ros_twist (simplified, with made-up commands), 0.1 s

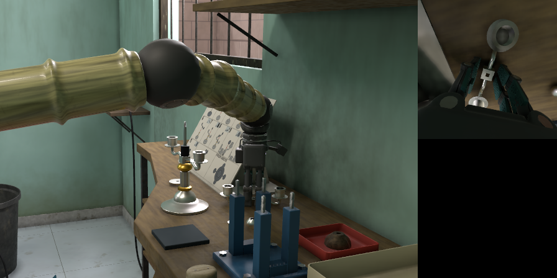R 930 10 841, 1 -1 -100, -51 -86 0, 39. Camera 282 -1122 1259, 41 89 -20, 91 -41 1

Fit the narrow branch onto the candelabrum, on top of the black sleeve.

twist: {linear: {x: 0.002, y: 0.002, z: -0.004}, angular: {x: 0.00, y: 0.00, z: 0.00}}
gripper: {position: 0.016}
